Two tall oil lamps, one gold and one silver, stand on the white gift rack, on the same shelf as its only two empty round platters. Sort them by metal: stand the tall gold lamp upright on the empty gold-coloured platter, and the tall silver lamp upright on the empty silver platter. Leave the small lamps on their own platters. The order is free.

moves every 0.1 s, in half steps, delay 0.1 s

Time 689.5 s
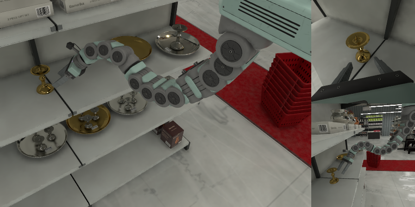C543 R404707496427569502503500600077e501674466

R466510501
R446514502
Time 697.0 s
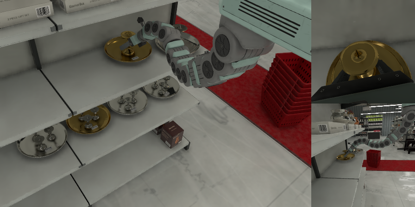C543 R476712589444569547564500577077e540669505

R501498498
R511496491
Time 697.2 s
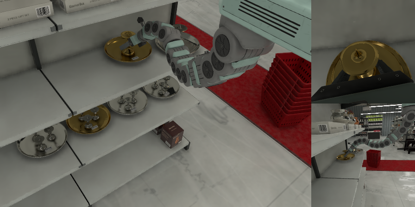C543 R476712589444569547564500576077e540669505

R525492478
R545488463e549520475
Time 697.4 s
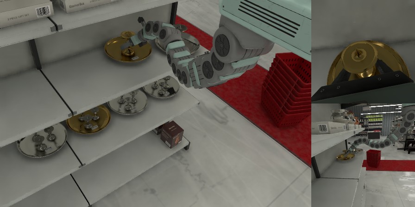C543 R479711587444569547565500576077e543670503

R558482450
R570480444
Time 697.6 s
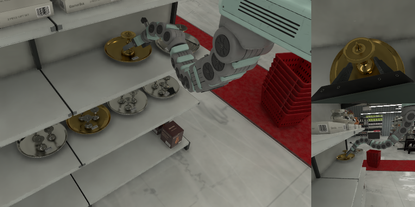C543 R485708582444568547565500576077e549673499

R572480440
R572478440501498503500
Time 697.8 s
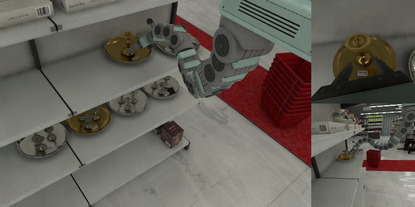C543 R492706576445568548565500576077e557675495

R572480440501498503500
R571478442
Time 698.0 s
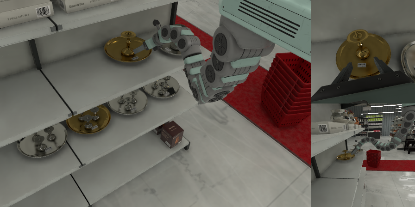C543 R500704569444567548565499576077e564678490

R568478442501500503500
R561480450e556508461
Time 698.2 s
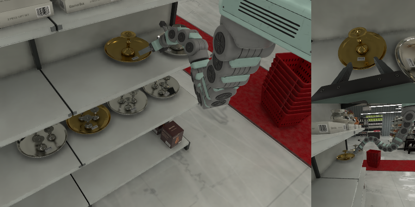C543 R507701563443567549565499576077e570680485

R551488457499498502500
R536490472
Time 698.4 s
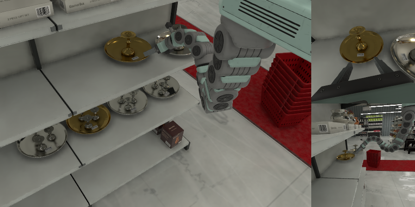C543 R513700558443566549565499576077e575680481

R521492483
R510496492
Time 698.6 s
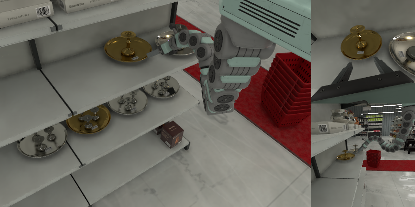C543 R515699556443566548564500577077e577680479

R504498498500500500500
R503500499
